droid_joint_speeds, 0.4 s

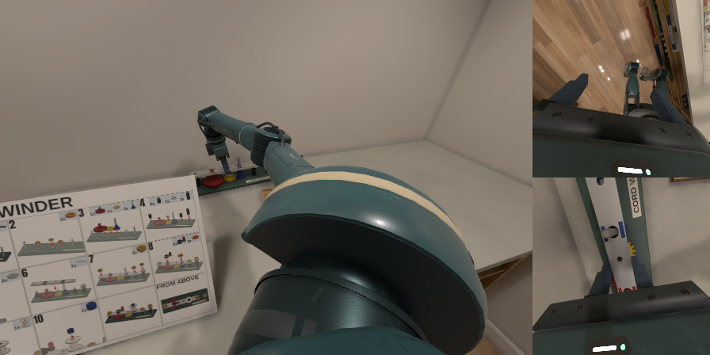R joints 76 56 -65 36 -115 90 114, 495 -639 76, -5 -16 -99, -70 71 -8, 36. L joints -3 124 33 118 -46 96 -138, 306 294 338, 0 0 -100, 0 -100 0, 110. Torso joints 346. Base. Head -66 34. Camera 66 -81 492, 34 -75 -56, -91 -41 0

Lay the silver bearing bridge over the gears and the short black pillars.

[-0.06, -0.01, 0.00, -0.02, 0.02, -0.06, 0.00, 0.77, 0.00, 0.00, 0.00, 0.00, 0.00, 0.00, 0.00, 0.00, 0.000, 0.000, 0.000, 0.000, 0.00, 0.00]
